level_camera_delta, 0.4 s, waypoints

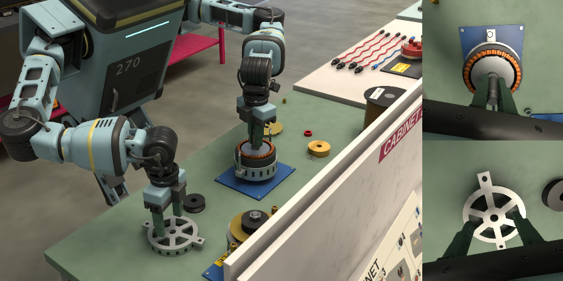R -134 729 855, 0 100 0, 44 0 90, 68. L 91 668 1108, 0 100 1, 57 1 -82, 15. Base. Camera 784, -2 51 86, 100 5 0

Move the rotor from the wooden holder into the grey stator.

R500500500 L499508500500500500485 B500500500
